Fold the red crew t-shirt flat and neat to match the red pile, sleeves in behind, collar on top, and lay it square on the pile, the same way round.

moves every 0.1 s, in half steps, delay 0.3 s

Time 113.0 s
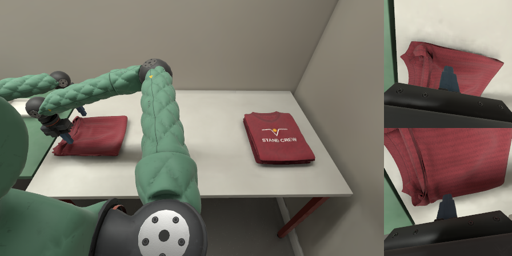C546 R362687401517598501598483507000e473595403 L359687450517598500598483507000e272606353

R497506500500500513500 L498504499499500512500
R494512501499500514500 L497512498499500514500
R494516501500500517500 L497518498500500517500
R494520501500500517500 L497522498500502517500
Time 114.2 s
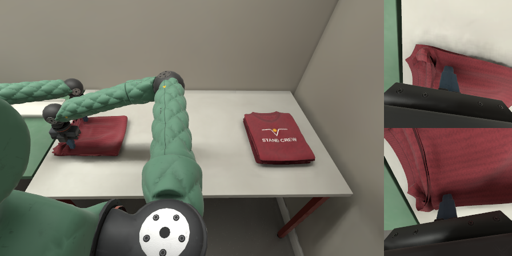C546 R359700403491600500599509507000e485608404 L357701451491600499599509507000e280605362

hold
hold
L501500498
hold
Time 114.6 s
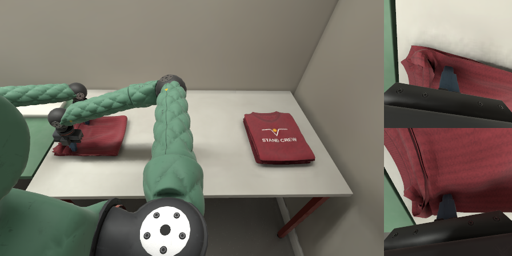C546 R359703403489599499599511507000e485611403 L357703450489599500599511507000e281607363

R502498497500500500540 L501500498500500500540
R492498497500500500540 L492498497500500500540
R480496497500500497540 L478498496500500497540
R467496497501500496540 L465498496499500494540
R462496497502500494540 L462498497499500494540
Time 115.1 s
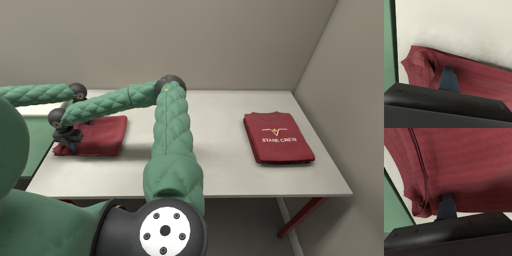C546 R358703403489599499599511507009e485611403 L357703450489599500599511507005e281607363

R465498496502500494540 L465498496501500496540
R467498497501500496523 L467500497501500496528
R477498498 L477500498
hold
